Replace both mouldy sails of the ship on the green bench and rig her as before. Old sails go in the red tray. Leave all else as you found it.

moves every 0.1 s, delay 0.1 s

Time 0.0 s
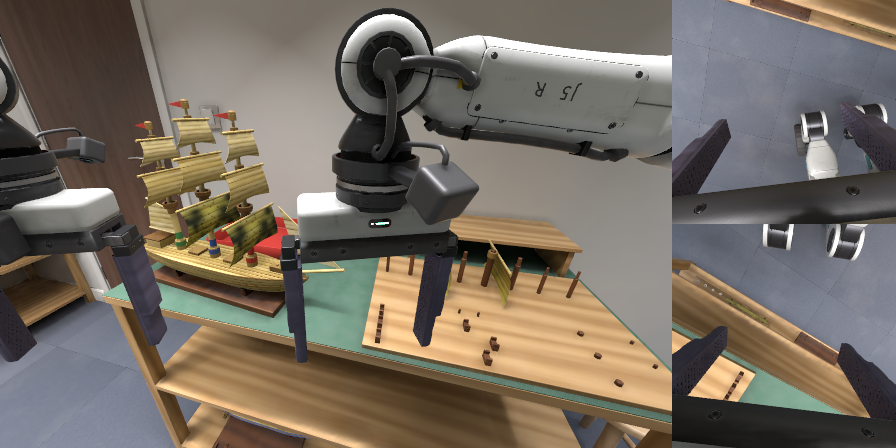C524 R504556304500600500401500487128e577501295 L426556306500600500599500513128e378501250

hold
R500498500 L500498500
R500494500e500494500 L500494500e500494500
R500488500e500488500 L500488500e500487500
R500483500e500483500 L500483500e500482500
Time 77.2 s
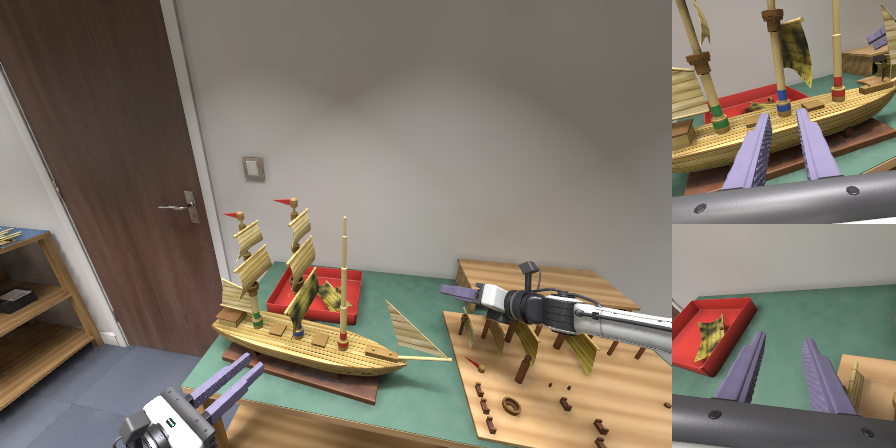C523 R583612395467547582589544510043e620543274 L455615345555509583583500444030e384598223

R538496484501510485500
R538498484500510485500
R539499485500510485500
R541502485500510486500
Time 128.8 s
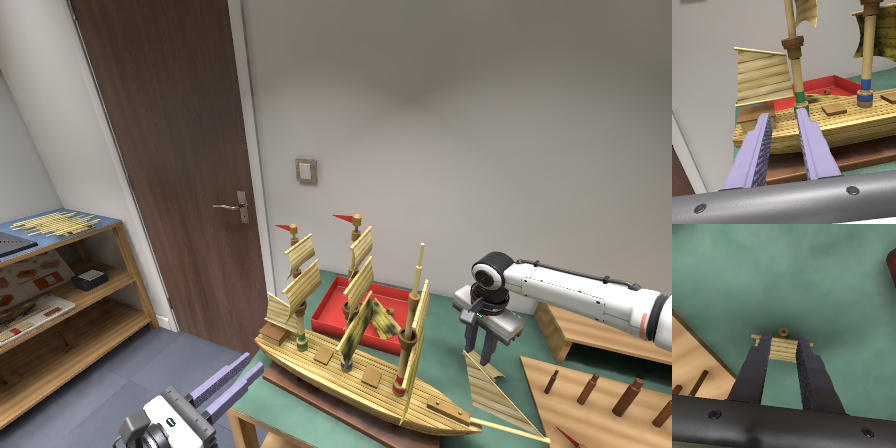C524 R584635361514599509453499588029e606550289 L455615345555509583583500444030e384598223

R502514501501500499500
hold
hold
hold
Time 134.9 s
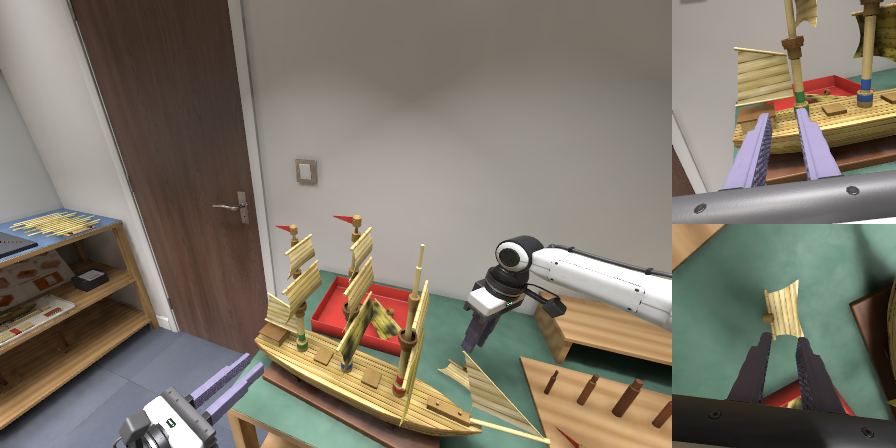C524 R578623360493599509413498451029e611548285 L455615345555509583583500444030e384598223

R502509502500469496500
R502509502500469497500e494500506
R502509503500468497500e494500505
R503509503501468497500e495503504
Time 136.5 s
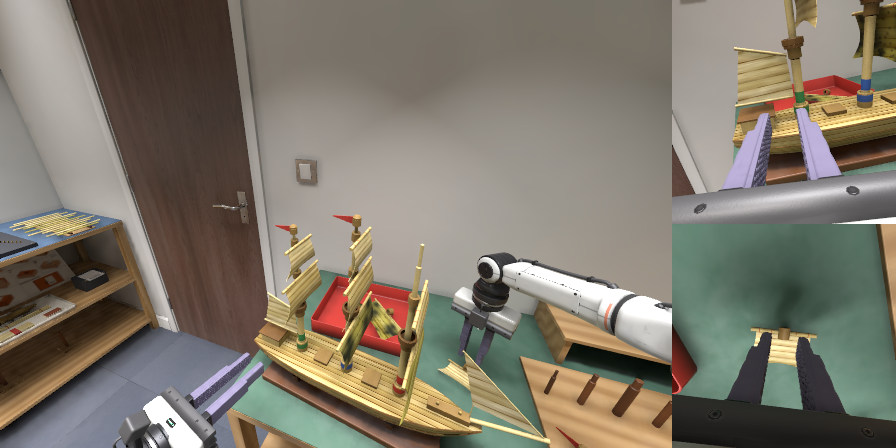C523 R582639364498600498567500426029e599554294 L455615345555509583583500444030e384598223

hold
R500507500498500503500
R500514501496500505500
R500516501496500505500
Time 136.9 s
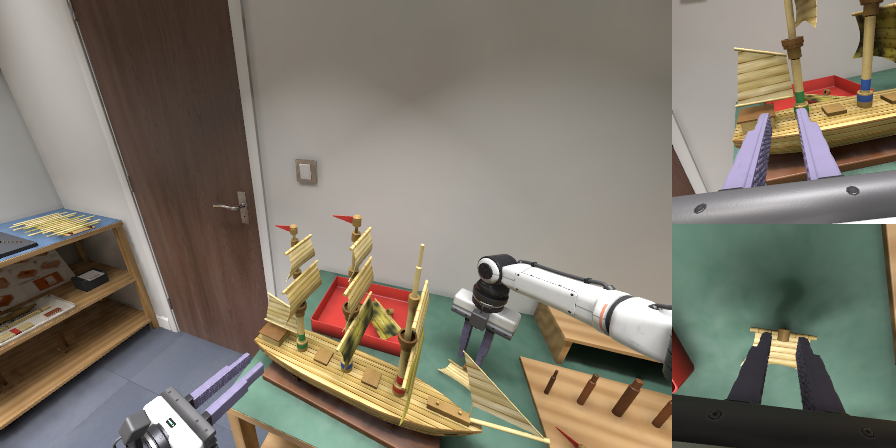C523 R583641365496600496568500427029e598555295 L455615345555509583583500444030e384598223

R500514501496500504500
R500512500
R500509499500500501500
R500508499
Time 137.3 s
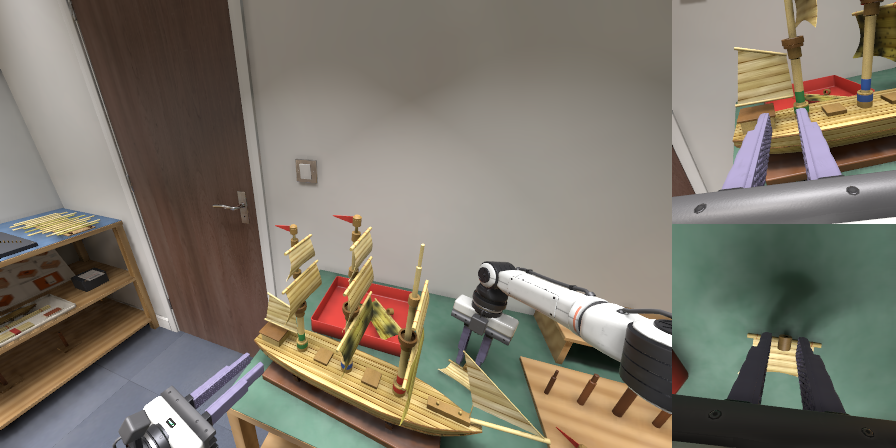C524 R582647365491599492568500427029e591559298 L455615345555509583583500444030e384598223

R500507500500500500500
R499504500
hold
hold
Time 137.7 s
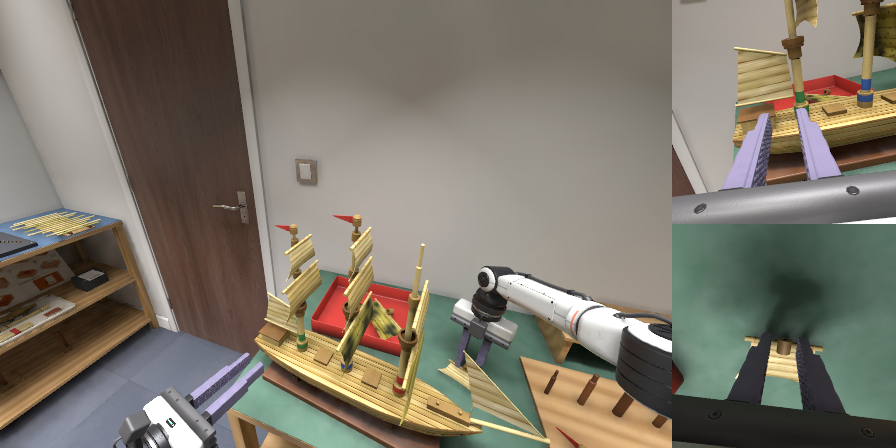C524 R582650364491599492568500427029e590561298 L455615345555509583583500444030e384598223

hold
R500500501500500500471
hold
hold
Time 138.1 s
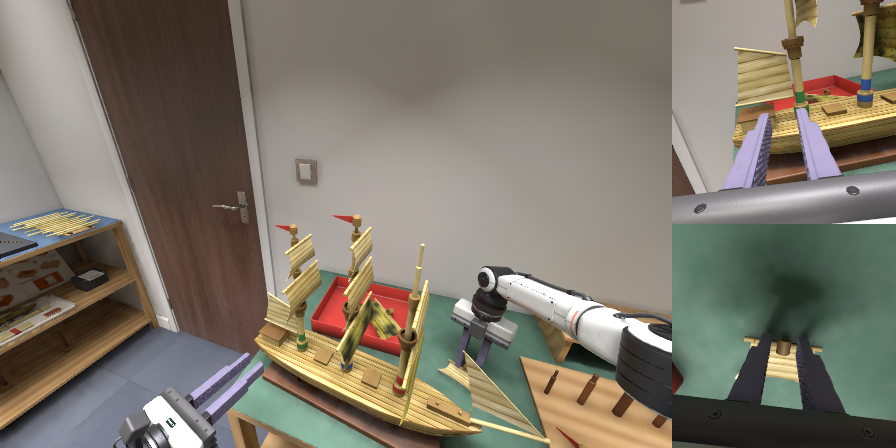C524 R582650364491599492568500427029e590561298 L455615345555509583583500444030e384598223

hold
hold
hold
R500499500
R500493500
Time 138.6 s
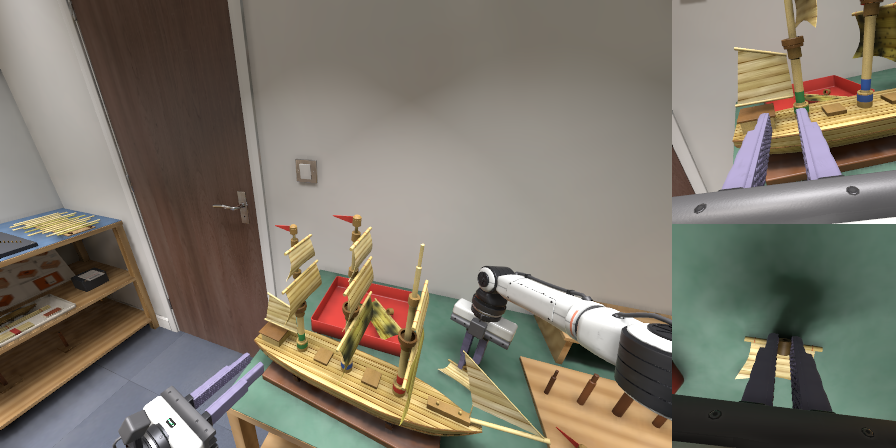C524 R582650365491599492568501427015e590561298 L455615345555509583583500444030e384598223

R500487500
R500484500
R501481500501499500500
R501474501506496498500e525483490
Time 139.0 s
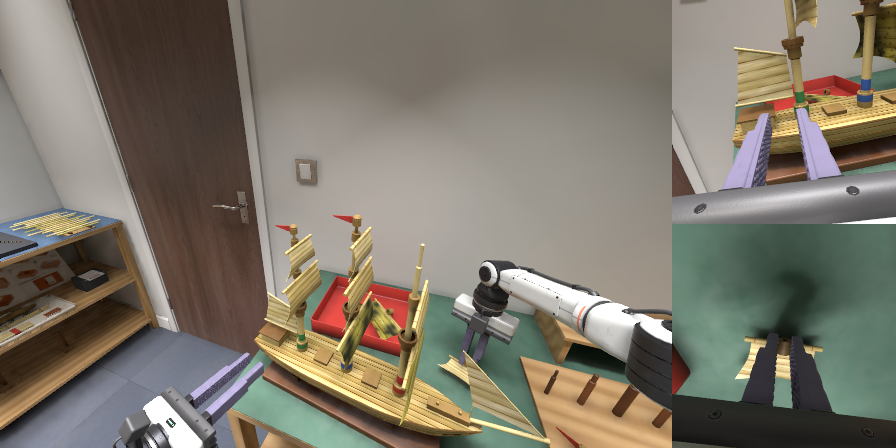C524 R582644365491599492568501427015e594557297 L455615345555509583583500444030e384598223

R502468501511493496500e536478481
R503466500515490495500
R503465501518488493500
R501466501519487492500
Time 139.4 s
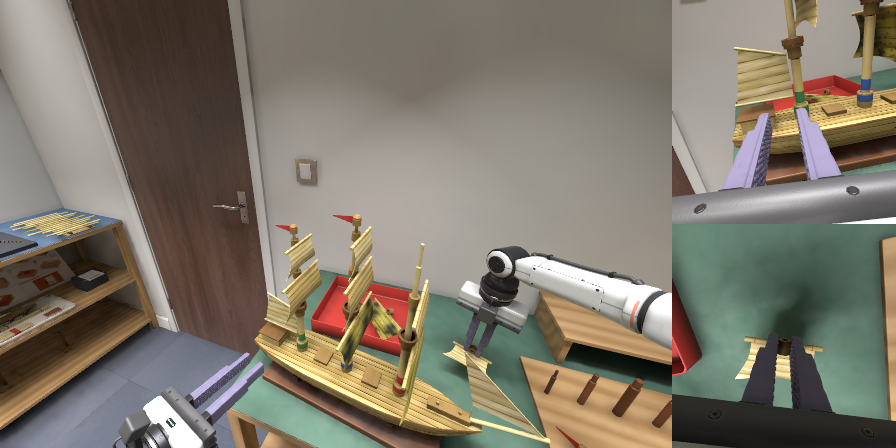C523 R583631365497600507576507435015e606550289 L455615345555509583583500444030e384598223

R501468500518487491500
R502468501518487489500
R502467501518487488500
R501466500517488488500
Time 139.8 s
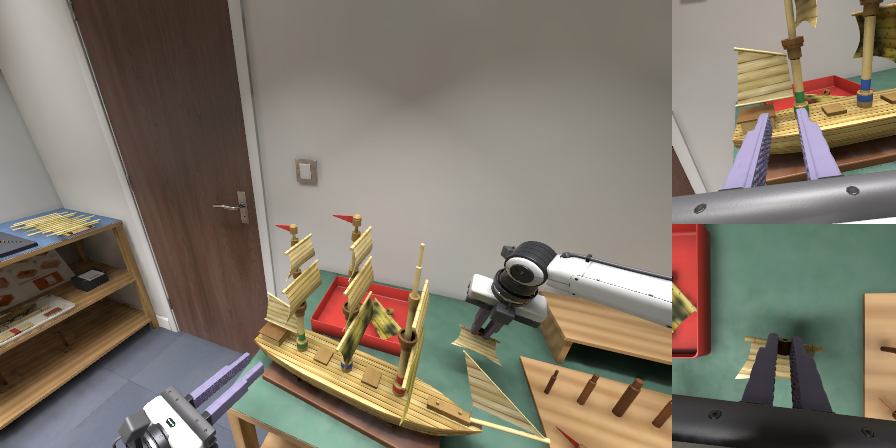C524 R585616366508593536588511454015e618545277 L455615345555509583583500444030e384598223

R501466499515490488500
R502471499512493490500
R502478499509495492500
R501488500
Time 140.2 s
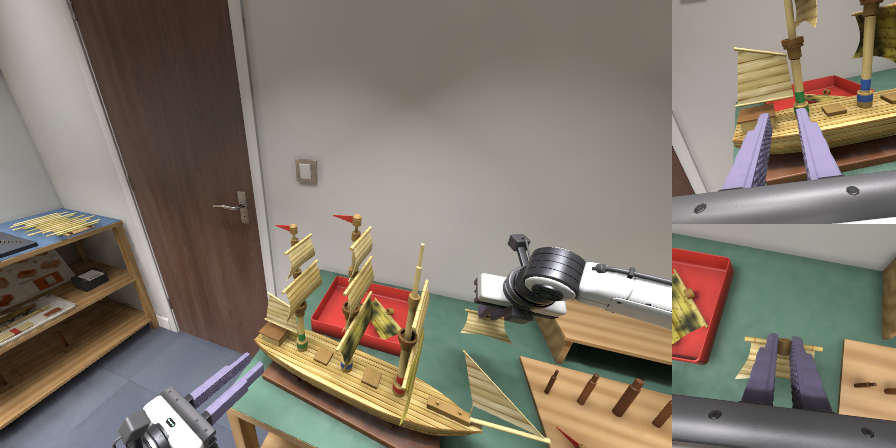C523 R585602365516580558595503470015e623543269 L455615345555509583583500444030e384598223

R500496500501499499500
hold
hold
hold
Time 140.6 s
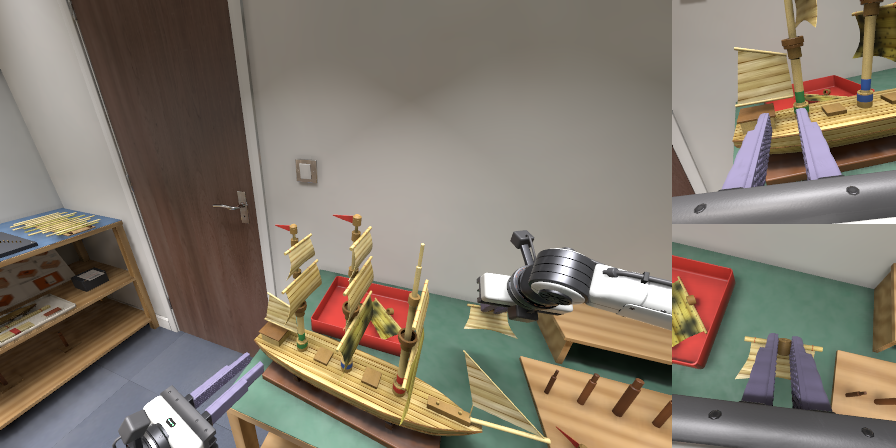C524 R585599365518577562596500472015e624542268 L455615345555509583583500444030e384598223

hold
hold
R500501500
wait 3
B496500496
B483500483
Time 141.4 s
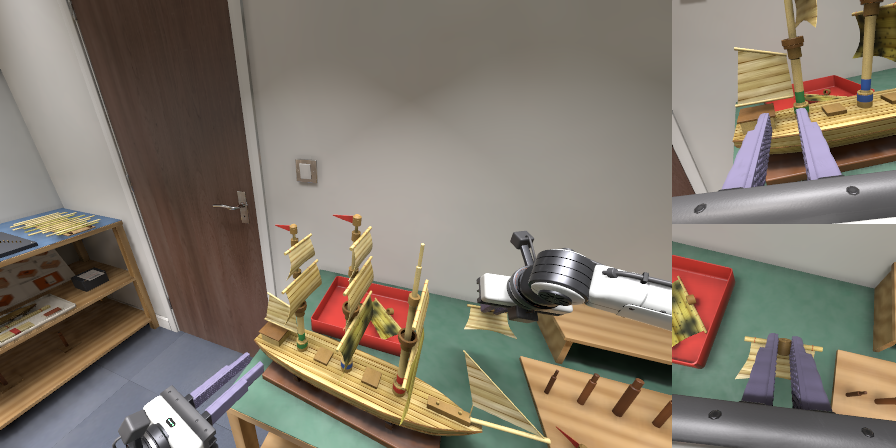C524 R585599365518577562596500472015e624542268 L455615345555509583583500444030e384598223

B468501468
R502497497 L502497497 B456502457
R502498497 B453502454
L500500500 B459501459
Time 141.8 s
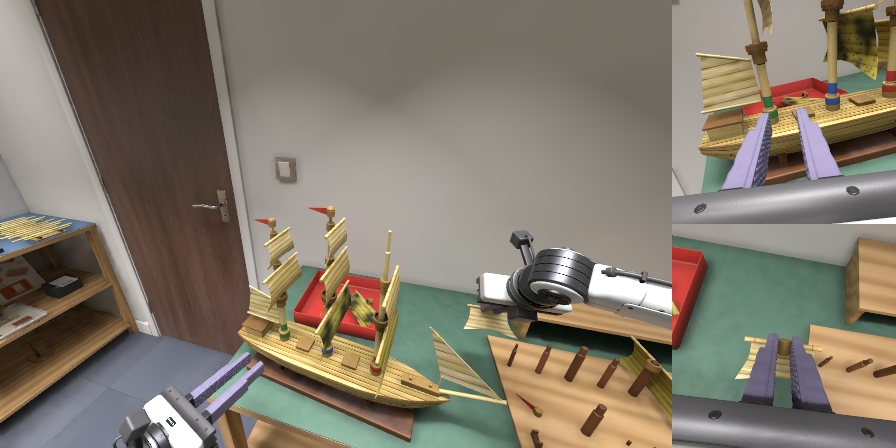C524 R586599365518577562596500472015e625542263 L455615345556509583583500444030e384598223

B472501471
B488501488
R497502503 L498502502
hold
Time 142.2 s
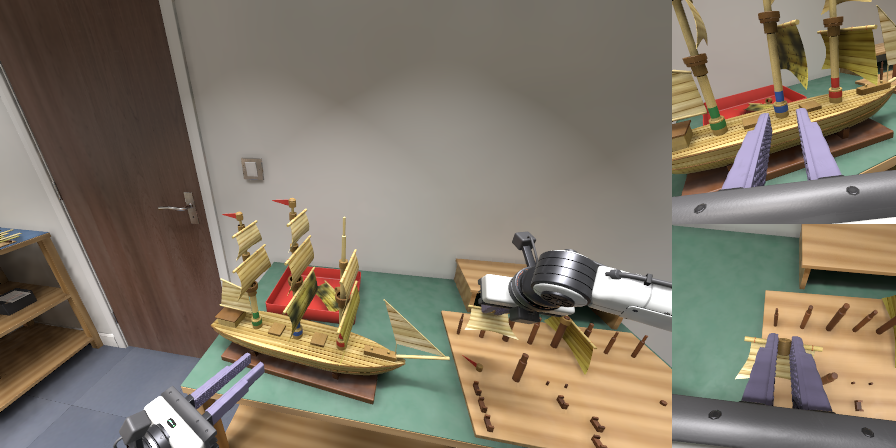C523 R586598365517576562596501473015e624543268 L455615346555509583583500445030e384598224

hold
hold
hold
hold
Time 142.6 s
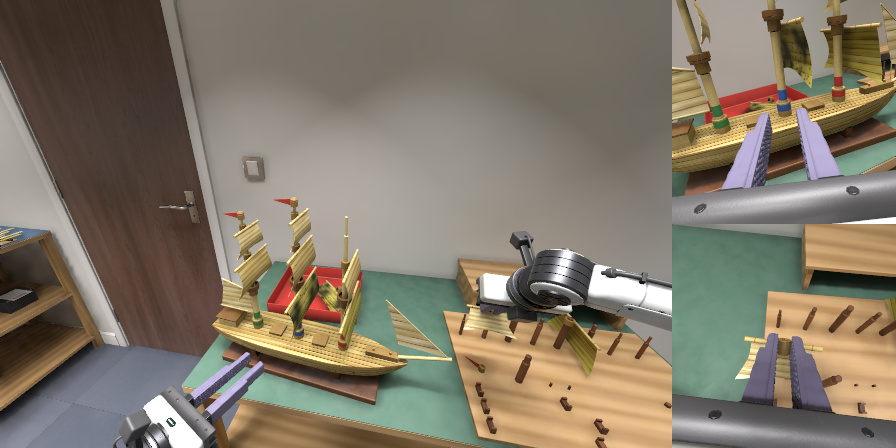C523 R585599365518577562596500472015e624542268 L455615346555509583583500444030e384598223

R492492500501500500500
R483483499503499500500
R474474500507498499500
R468468501510498498500
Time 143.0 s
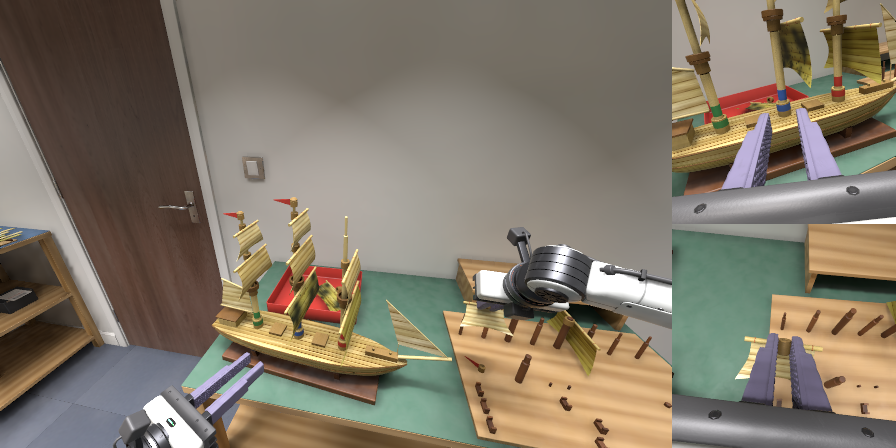C524 R580594365517574565596501473015e623542270 L455615345555509583583500444030e384598223

R464464501513498498500
R463461501516497498500
R464461501518496497500
R463461501520496497500
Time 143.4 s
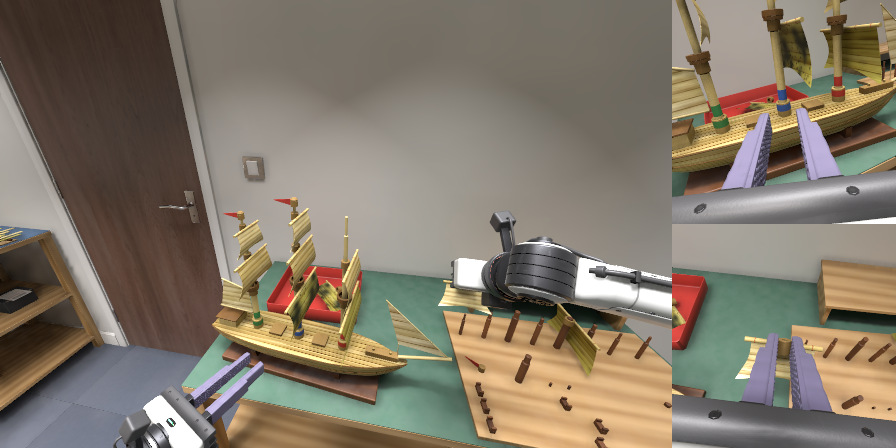C524 R566579365517561578597502477015e620541275 L455615345555509583583500444030e384598223

R463460501521496497500
R463460500521496497500e482497521
R463460499520496497500
R463460499520496496500
